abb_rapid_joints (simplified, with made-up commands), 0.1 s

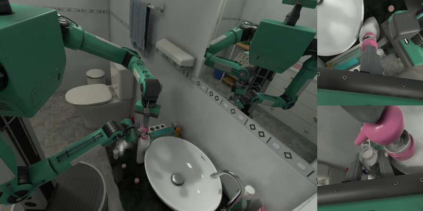R joints -2 1 -37 106 9 -47 20, 492 101 181, 60 60 -53, 41 -80 -44, 30. L joints 62 27 -76 105 68 -93 -31, 514 49 273, -2 -7 -100, -97 26 0, 0. Torso joints 738. Base. Camera 487 -559 852, 10 80 -60, 99 -3 13
T_ROB_R: MoveAbsJ [-1.8,0.5,-36.9,106.4,9.0,-47.0,20.2], v10, fine, tool0;
T_ROB_R: g_MoveTo 29.7;
T_ROB_L: MoveAbsJ [61.8,26.5,-76.4,104.8,68.0,-93.0,-31.1], v10, fine, tool0;
T_ROB_L: g_MoveTo 0.0;
Set_torso [738.5];
Set_base [0.0,0.0,0.0];

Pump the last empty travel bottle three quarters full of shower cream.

T_ROB_R: MoveAbsJ [-3.5,0.1,-38.0,106.6,6.9,-46.1,20.0], v80, fine, tool0;
T_ROB_R: g_MoveTo 25.0;
T_ROB_L: MoveAbsJ [62.5,26.4,-75.8,105.3,68.8,-93.9,-30.7], v50, fine, tool0;
